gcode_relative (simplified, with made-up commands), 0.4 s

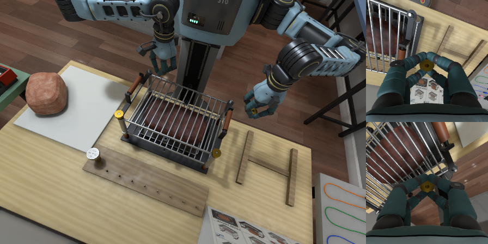R 327 -117 255, 1 1 -100, -67 -74 -1, 0, tips 19 -5 130, 19 8 130, -19 7 130, -19 -6 130. L 427 215 272, 0 0 -100, -14 99 0, 0, tips 19 6 130, 19 -7 130, -19 -7 130, -19 7 130. Base. Camera 803 -13 744, -50 2 -87, -19 97 13

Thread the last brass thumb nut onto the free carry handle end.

T1 G91 G1 X0.4 Y-1.3 Z-0.3
T2 G91 G1 X0.4 Y-1.3 Z0.1 A0.1 B0.0 C0.0 S0.0
M100 (base) -46.8 -56.7 2.4
